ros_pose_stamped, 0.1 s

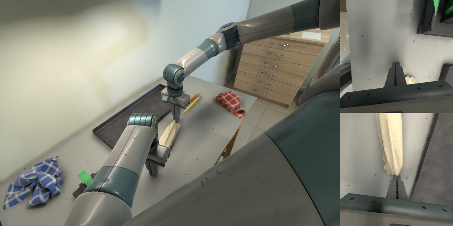R 552 61 795, 1 -3 -100, 100 3 1, 3. L 454 344 795, 1 0 -100, 97 24 1, 3. Base. Camera 195 531 1378, 48 -56 -67, -79 -61 -5
right_pose: {position: {x: 0.5515, y: 0.0612, z: 0.7953}, orientation: {x: 0.696, y: 0.718, z: -0.010, w: 0.015}}
right_gripper: {position: 0.0026}
left_pose: {position: {x: 0.4539, y: 0.3443, z: 0.7945}, orientation: {x: 0.615, y: 0.788, z: 0.002, w: 0.002}}
left_gripper: {position: 0.0028}
base: {forward: 0.0000, left: 0.0000, turn_left: 0.000}

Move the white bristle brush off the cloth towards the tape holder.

right_pose: {position: {x: 0.5519, y: 0.0604, z: 0.7948}, orientation: {x: 0.696, y: 0.718, z: -0.010, w: 0.016}}
right_gripper: {position: 0.0000}
left_pose: {position: {x: 0.4520, y: 0.3524, z: 0.7943}, orientation: {x: 0.616, y: 0.788, z: 0.002, w: 0.001}}
left_gripper: {position: 0.0001}
base: {forward: 0.0000, left: -0.0002, turn_left: -0.001}
